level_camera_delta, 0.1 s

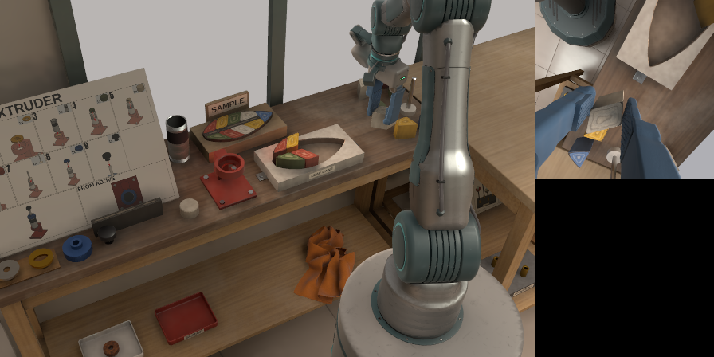R 273 938 1226, 0 100 0, -65 0 76, 39. Base. Camera 1049, 1 69 72, 100 -2 0

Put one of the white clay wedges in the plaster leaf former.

R483493488500453500488
